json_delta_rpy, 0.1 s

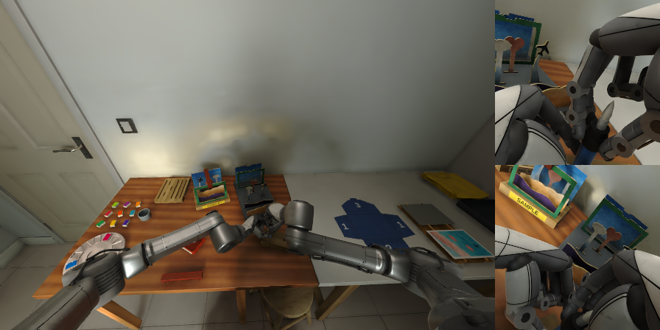R 519 -198 116, 0 0 -100, 99 13 0, 13, tips 16 37 134, 27 66 135, 7 66 135, -11 47 60. L 522 -192 74, -21 -76 -62, -97 26 0, 3, tips 17 -38 133, 18 -66 134, 7 -48 68, -12 -47 60. Base. Camera 141 -19 726, 79 -16 -59, -19 -98 0

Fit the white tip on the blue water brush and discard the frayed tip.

{"right": {"position": {"x": 0.1, "y": 0.5, "z": 0.2}, "grip": 0.00, "thumb": {"thumb_x": -0.5, "thumb_y": -11.0, "thumb_z": 4.0}, "index": {"index_x": 1.5, "index_y": 6.0, "index_z": 2.0}, "middle": {"middle_x": 0.9, "middle_y": 4.5, "middle_z": 2.0}}, "left": {"grip": 0.00, "thumb": {"thumb_x": 1.0, "thumb_y": 0.7, "thumb_z": -0.1}}}
